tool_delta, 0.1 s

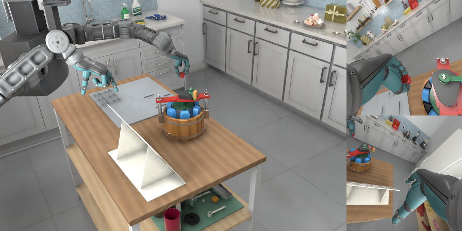R -294 541 1111, 0 100 0, 100 0 9, 72, tips 15 -12 123, 16 105 124, 7 44 75, -10 40 66. L 2 740 1672, -1 100 0, -74 -1 -67, 23, tips 15 -27 124, 23 -66 125, 6 -65 124, -10 -43 56. Base. Camera 1035, -3 51 86, 100 6 0

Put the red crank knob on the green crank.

R500500500500500500499t500500500i500500500m500500500r500500499 L551516495501501507485t501484495i499510497m501506498r500501500 B500500500
